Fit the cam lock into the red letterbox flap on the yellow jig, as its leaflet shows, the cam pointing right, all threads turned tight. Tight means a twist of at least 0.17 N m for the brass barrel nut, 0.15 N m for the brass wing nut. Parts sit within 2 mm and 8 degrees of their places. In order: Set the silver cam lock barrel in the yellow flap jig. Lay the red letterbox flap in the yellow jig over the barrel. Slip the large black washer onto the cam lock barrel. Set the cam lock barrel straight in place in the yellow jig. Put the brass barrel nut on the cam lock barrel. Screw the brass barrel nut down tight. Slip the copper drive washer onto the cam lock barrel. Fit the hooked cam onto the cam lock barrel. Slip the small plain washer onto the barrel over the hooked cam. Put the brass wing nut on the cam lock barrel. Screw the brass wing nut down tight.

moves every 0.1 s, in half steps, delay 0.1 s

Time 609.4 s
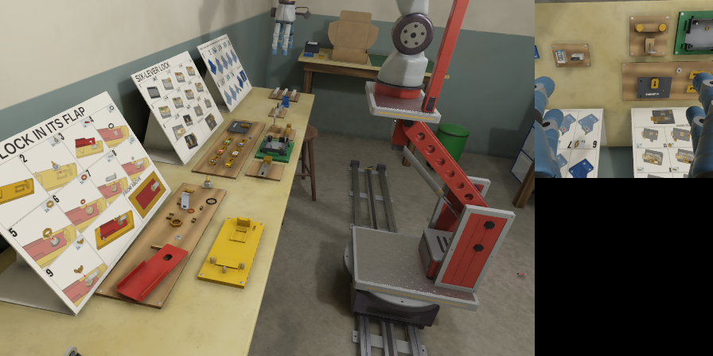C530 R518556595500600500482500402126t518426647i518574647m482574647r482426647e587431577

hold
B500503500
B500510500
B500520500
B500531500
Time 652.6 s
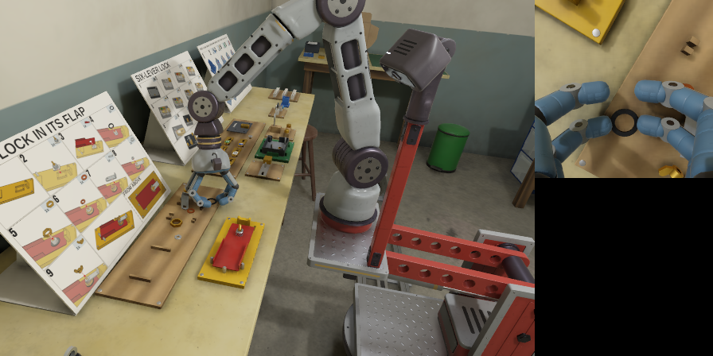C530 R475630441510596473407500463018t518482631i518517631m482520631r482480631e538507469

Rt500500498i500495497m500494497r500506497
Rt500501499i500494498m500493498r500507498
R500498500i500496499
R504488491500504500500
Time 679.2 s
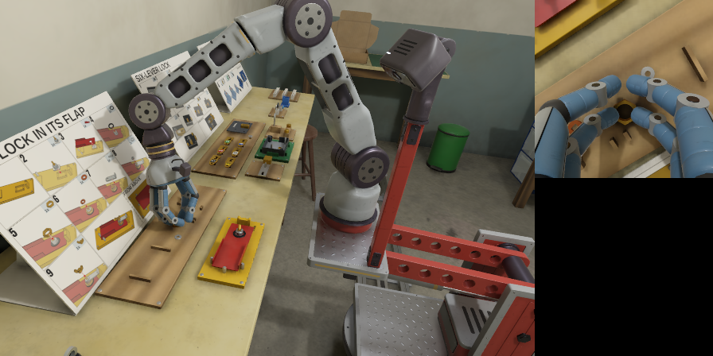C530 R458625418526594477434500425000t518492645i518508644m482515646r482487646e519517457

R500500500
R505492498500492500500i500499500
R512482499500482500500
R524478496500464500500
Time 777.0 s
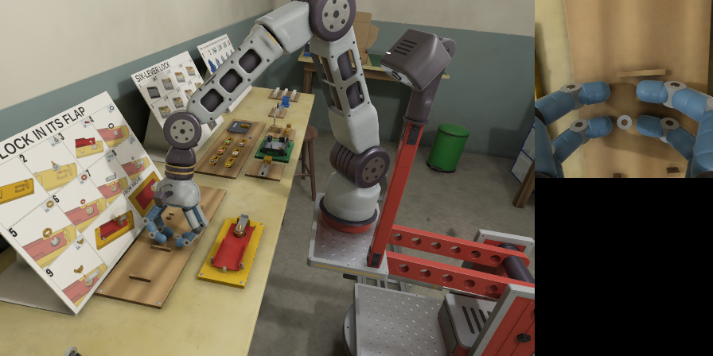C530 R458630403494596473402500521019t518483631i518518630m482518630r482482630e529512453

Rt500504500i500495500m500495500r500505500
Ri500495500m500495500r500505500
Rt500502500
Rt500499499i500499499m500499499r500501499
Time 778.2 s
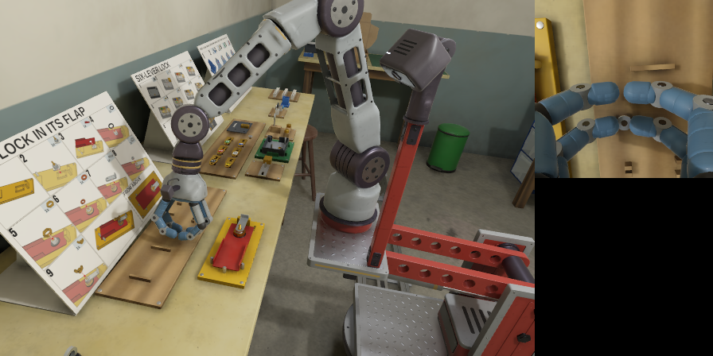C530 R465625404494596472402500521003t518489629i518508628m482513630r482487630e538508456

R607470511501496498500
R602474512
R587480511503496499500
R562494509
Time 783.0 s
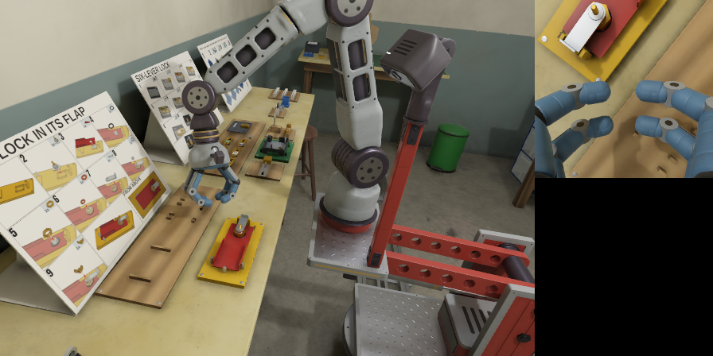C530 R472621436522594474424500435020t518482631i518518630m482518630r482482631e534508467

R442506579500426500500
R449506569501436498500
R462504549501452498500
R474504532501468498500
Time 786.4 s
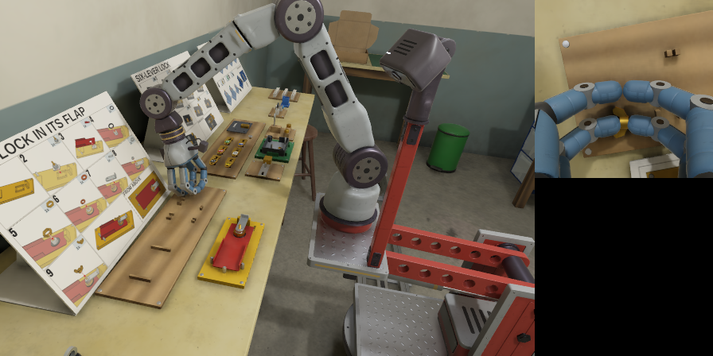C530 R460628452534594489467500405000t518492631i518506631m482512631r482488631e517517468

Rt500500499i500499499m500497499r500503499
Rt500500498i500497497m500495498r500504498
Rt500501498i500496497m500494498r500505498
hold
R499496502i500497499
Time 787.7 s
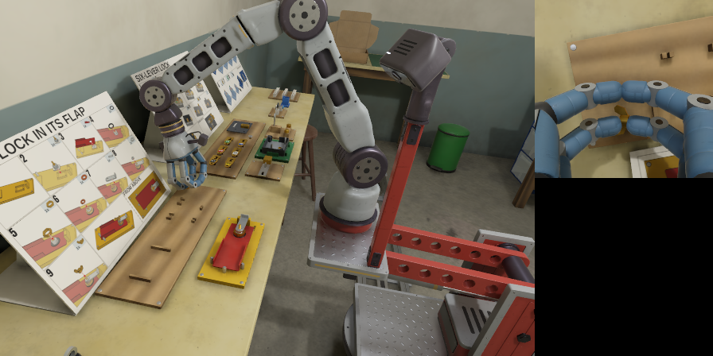C530 R460623453534594489467500405000t518492630i518505630m482510631r482490631e519515468

hold
hold
R506492496497500497500
R512484492495500491500
R523488484493500481500
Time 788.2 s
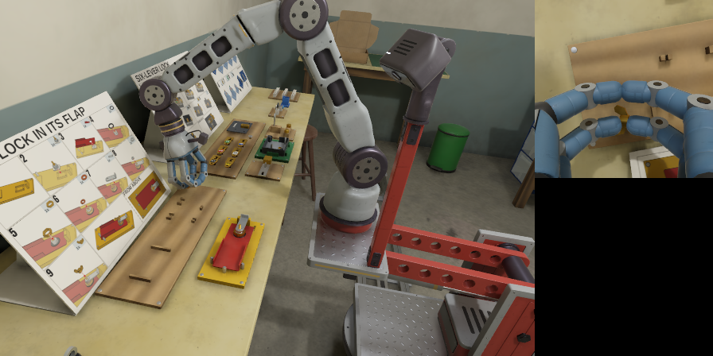C530 R462622452536592487467500405000t518492630i518505630m482510631r482490631e520515469

R532500477492500474500
R536508475492500470500
R535508476491500472500
R526508481493500477500t500501499
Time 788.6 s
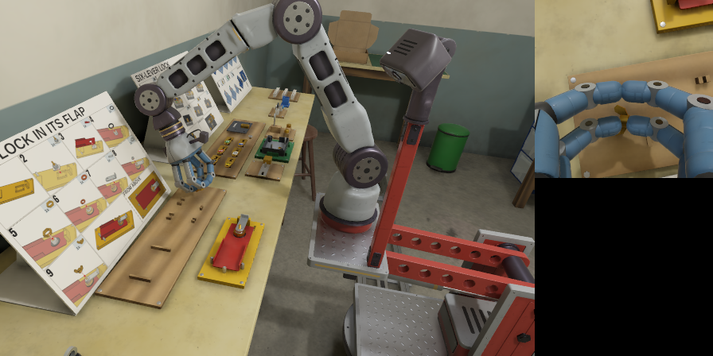C530 R470622447554582482467500406000t518492630i518505630m482510631r482490631e515518467

R518504489496500485500
R510502493497500492500
Ri500498498
hold
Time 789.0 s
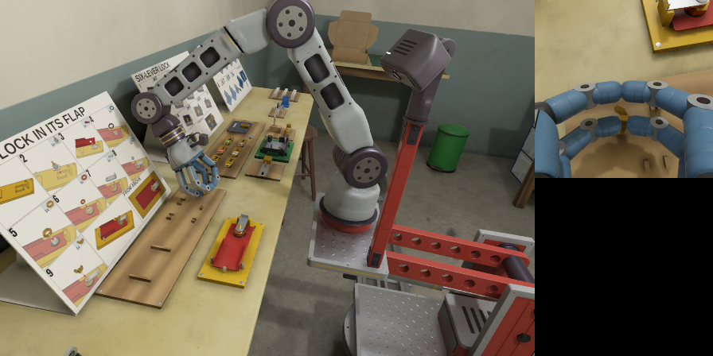C530 R471622445558579480467500405000t518492630i518505630m482510631r482490631e513520467

Ri500498499
hold
R500502500
R500506500
R500510500
R500510500
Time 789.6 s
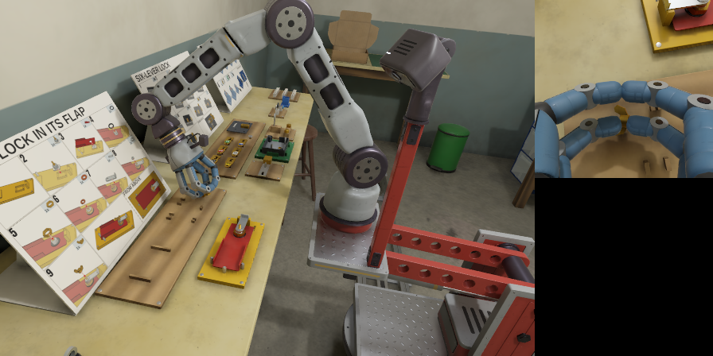C530 R471624445558579480467500405000t518492630i518505630m482510631r482490631e512520467

R500512500
R500512500
R500512500t500502499
R500512500
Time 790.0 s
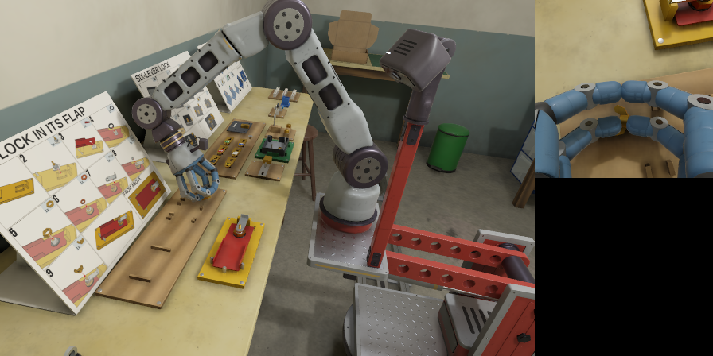C530 R471626445558579480467500405000t518492630i518505630m482510631r482490631e511521467

R500510500
R500498500
hold
R500498500
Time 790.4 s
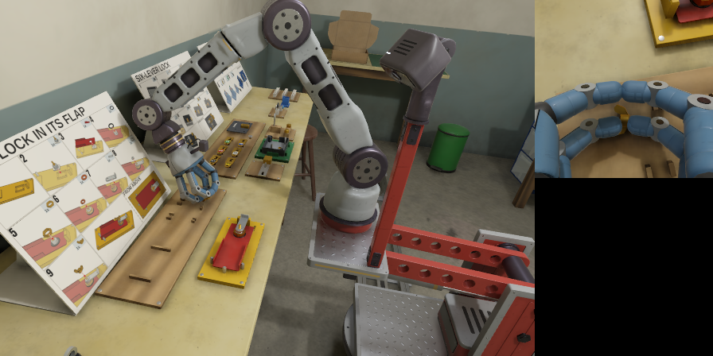C530 R471626445558579480467500405000t518492630i518505630m482510631r482490630e511521467

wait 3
Rt500501500i500498499
Rt500497500i500503500m500500499r500500499
Rt500492501i500510501m500505500r500495500
Rt500490501i500513500m500509500r500492500
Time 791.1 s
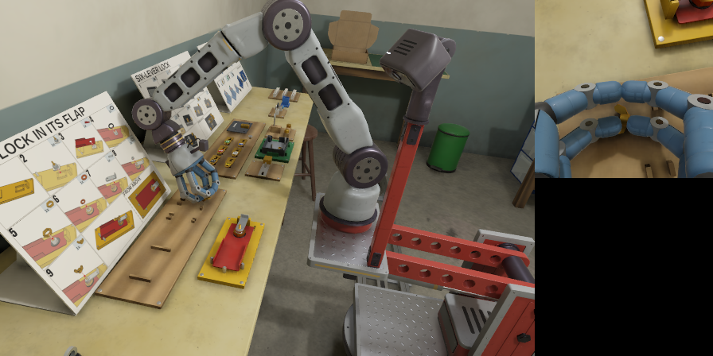C530 R471626445558579480467500405000t518491630i518506630m482510630r482490630e511521467

Rt500492500r500492500
Ri500506500r500495500
hold
hold
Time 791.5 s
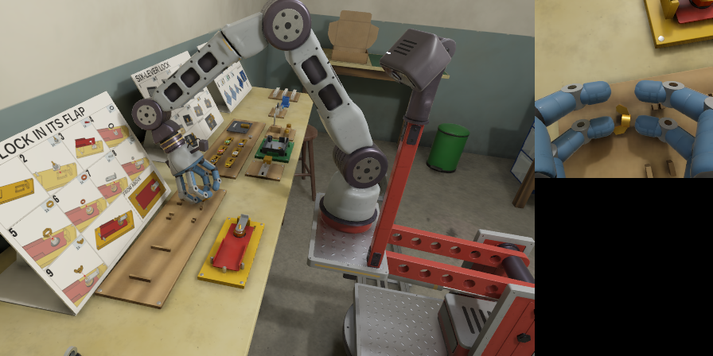C530 R471626445558579480467500405021t518481630i518518630m482519631r482481630e511521467

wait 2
R500498500
R502490501502500505500
R502482501506500516500
R503482499510500531500
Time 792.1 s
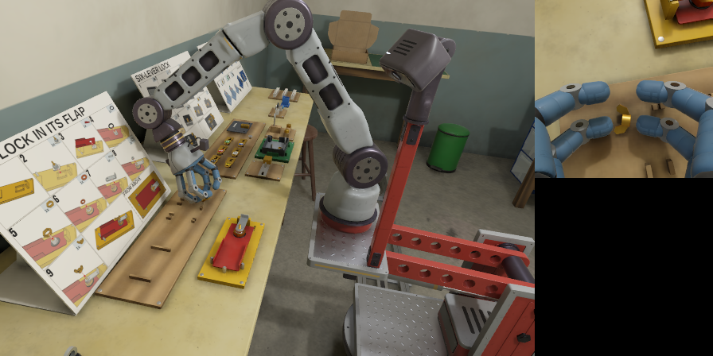C530 R471624446554582482467501406021t518481630i518518630m482519631r482481630e514519467

R503490497513498543500
R505496498515498549500
R505498498515500544500
R503500497513500534500
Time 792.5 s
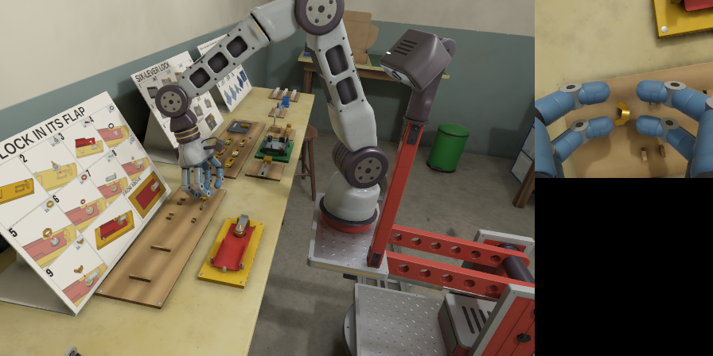C530 R471624445527596491468500405021t518481630i518518630m482519631r482481630e530510466

R503500499509500524500
R502500501503500512500
hold
hold
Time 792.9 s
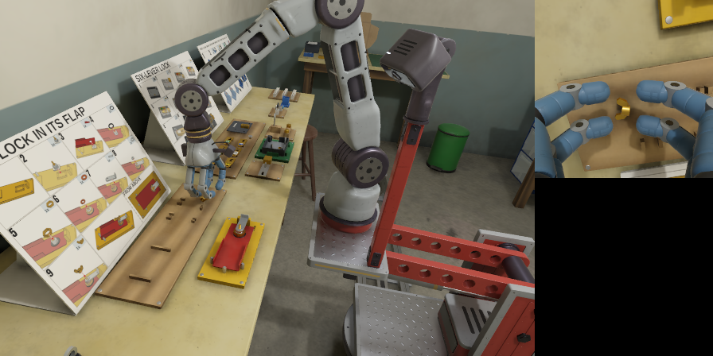C530 R472624445517598494468499405021t518481630i518518630m482519631r482481630e536507466

R499504497500506500500
R500508496500512500500
R501514494500518500500
R502518495500522500500
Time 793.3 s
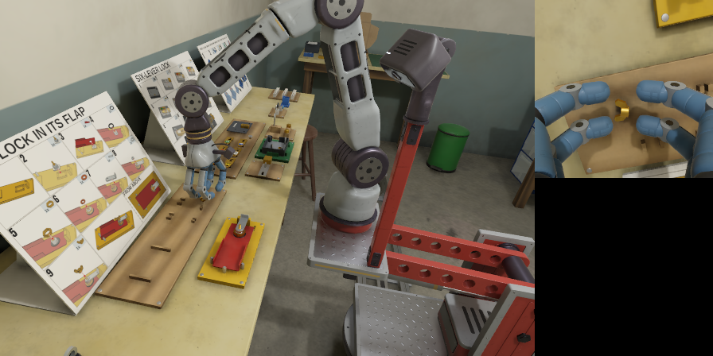C530 R471625445516598493461499408021t518481630i518518630m482519631r482481630e536508466

R502520496501516498500
R501520498
R500518500500502500500
R500512500
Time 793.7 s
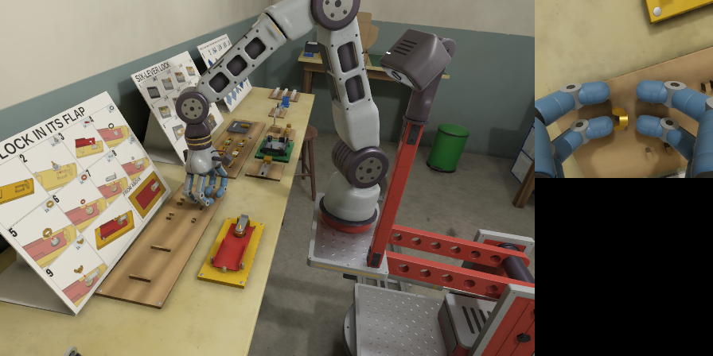C530 R472629444516598492454500411021t518481630i518518630m482519631r482481630e534509465

R497506497
R495502491
R497498492
R496494494
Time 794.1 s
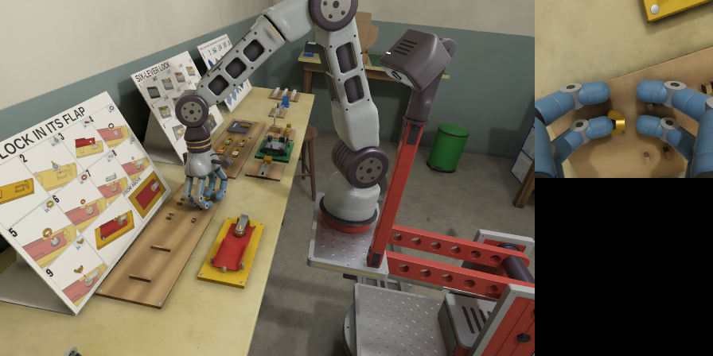C530 R471630443516598492454500411021t518481630i518518630m482519631r482481630e533509465

R497492497
R498492495
R498492495
R497494492
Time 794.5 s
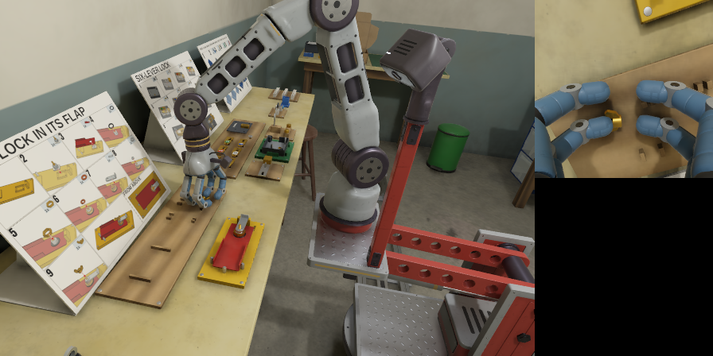C530 R471628442516598492454500411021t518481630i518518630m482519631r482481630e533509465

R497496492
R495496491
R494496493
R495498491
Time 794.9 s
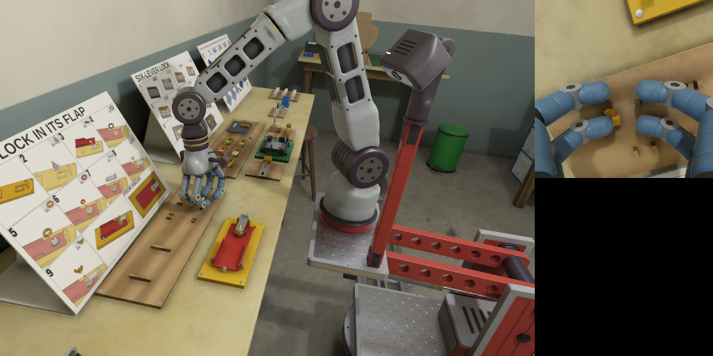C530 R470627440516598492454500411021t518481630i518518630m482519631r482481630e533509464

R497500492
R497500492
R497498497
R499496502
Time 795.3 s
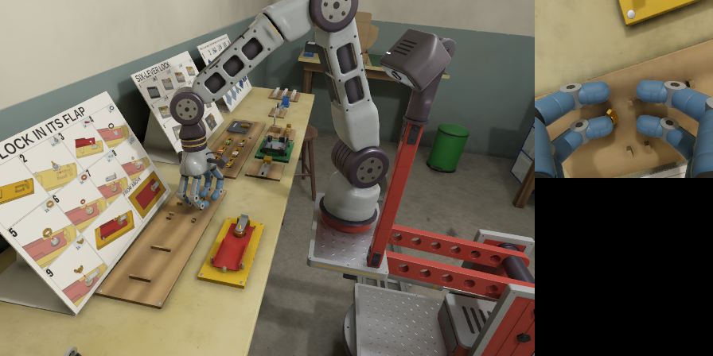C530 R469627439516598492454500411021t518481630i518518630m482519631r482481630e532509463

R503494508
R508494512
R508494512
R506496511
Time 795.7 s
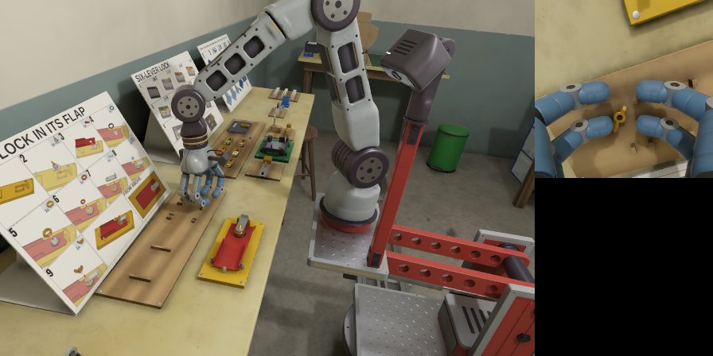C530 R470626441516598492454500411021t518481630i518518630m482519631r482481630e534508464

hold
R501500503
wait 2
R500502500500502500500
R498502499497508497500
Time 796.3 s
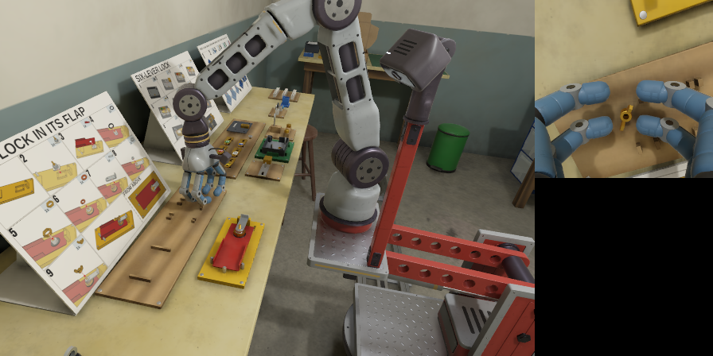C530 R471626442516598492453500412021t518481630i518518630m482519631r482481630e534508465

R496506498495516491500
R495508496494522489500
R497512497494522489500
R499512497494516493500
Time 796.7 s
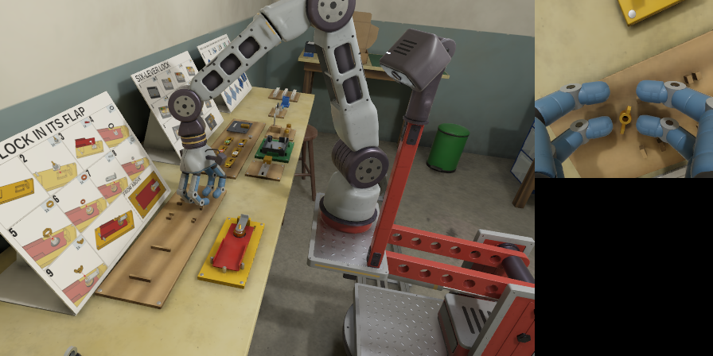C530 R470627441521597486443500418021t518481630i518518630m482519631r482481630e531510465

R498512499497508497500
R500512500498504499500
R500512500498504499500
R500508500
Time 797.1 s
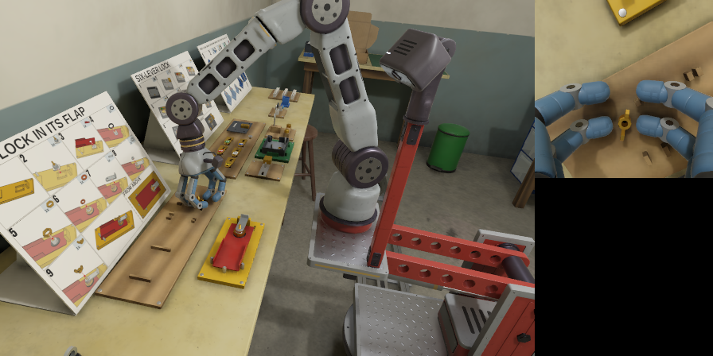C530 R470630441522596483439500421021t518481630i518518630m482519631r482481630e529511466

R500504500
R500500500
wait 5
Rt500504500i500497500m500498500r500502500
R500500500499500497500t500506500i500495500m500495500r500504500
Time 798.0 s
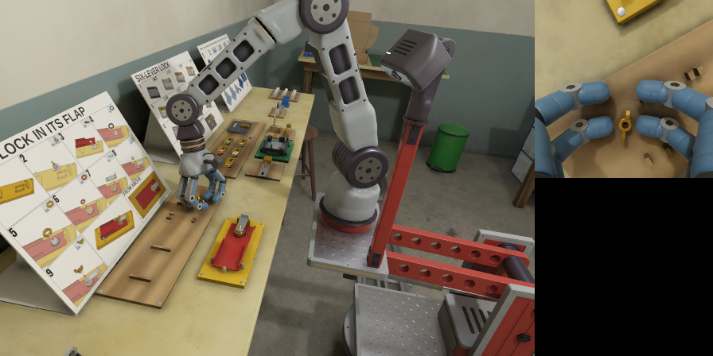C530 R470630441522596483439500421020t518482630i518518630m482519630r482482630e529511466

hold
Rt500504500i500495500m500495500r500504500
Ri500496500m500496500r500504500
Rt500502500m500496500r500504500
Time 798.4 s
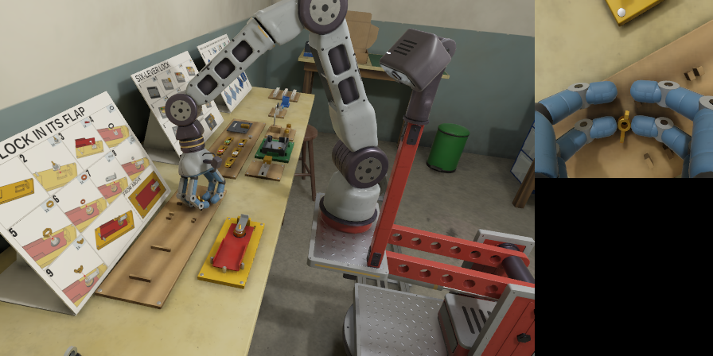C530 R470630441523596482439500421008t518488630i518512630m482513630r482486630e528511466

Rt500499499i500498499m500498499r500502499
Rt500500499i500496498m500496498r500504498
Rt500500499
R501498498t500503499i500496498m500494498r500505498
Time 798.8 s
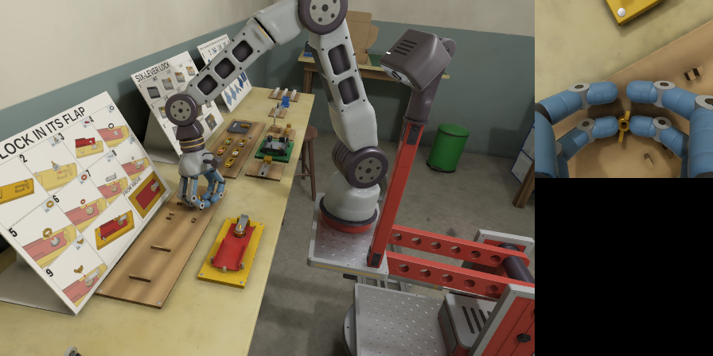C530 R470630441523596482439500421004t518488629i518508629m482512630r482487630e528511466

R505488494500496500500r500505498
R514476484500492500500m500495498
R533472467500486500500
R550474448500480500500
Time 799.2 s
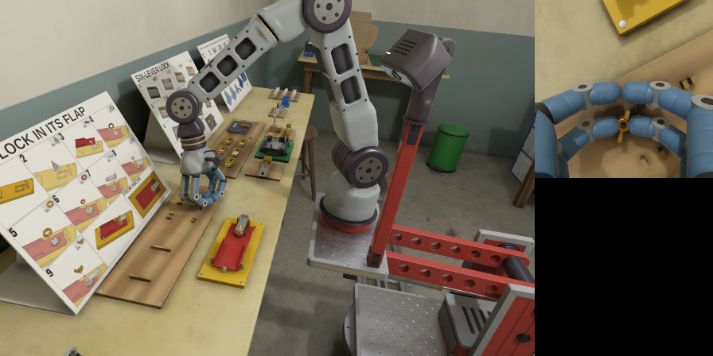C530 R473626437524596484443500418000t518491629i518506628m482511630r482487630e532509465

R563476434500474500500
R568478428500472500500
R572478425500472500500
R571478427500472500500t500499502i500504503m500499501r500503501
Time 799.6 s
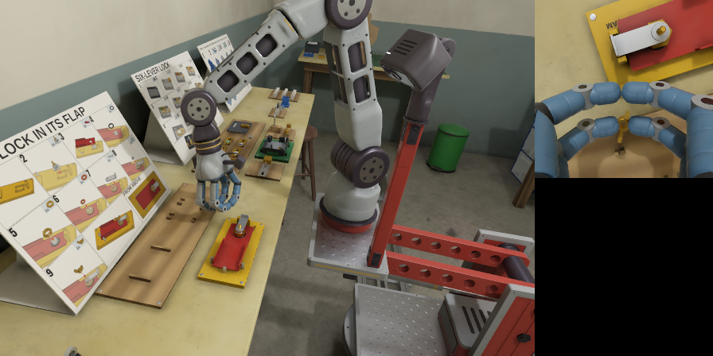C530 R487622423526596489459500409000t518491629i518506628m482511630r482487630e541507460

R564480432497474501500
R553486441498476499500m500499500
R538498460498484499500m500498499r500504499
R522508477500492500500m500497498r500504498
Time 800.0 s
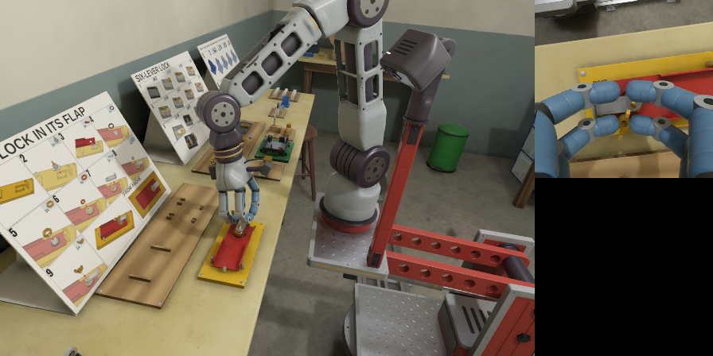C530 R498619412527596493474500403004t518490631i518510631m482513632r482488632e547505458

R510510492r500504498
R502504496498498499500m500496498r500505498
Rm500496498r500505497
hold
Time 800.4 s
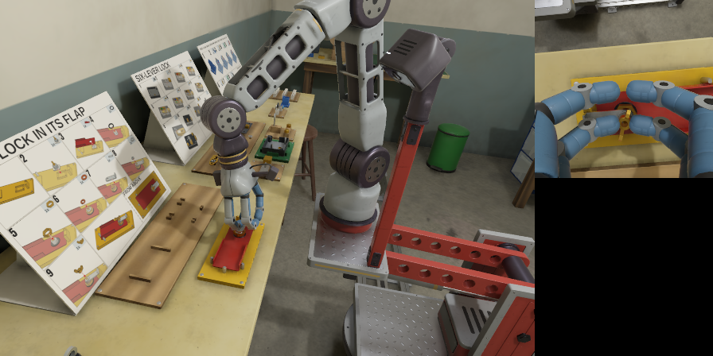C530 R499620411527596493476499403005t518490631i518510631m482512632r482488632e547505457

Rm500495498
Rm500495497r500505497
hold
R500502500502500501500m500494497
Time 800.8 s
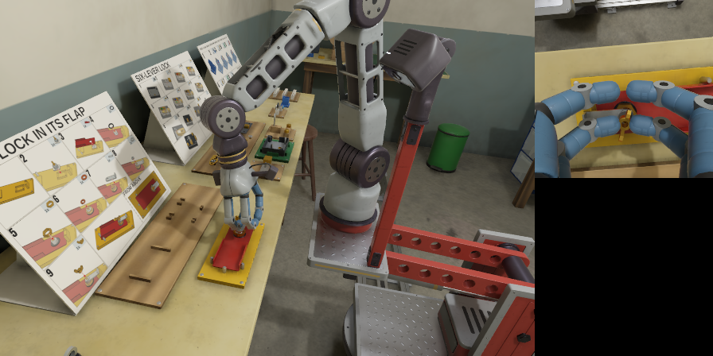C530 R499620411527596493476499403005t518490631i518510631m482512631r482488631e547505457

R497504501m500494497
R496508500503500499500r500506497
R496510500m500493497
R500512500
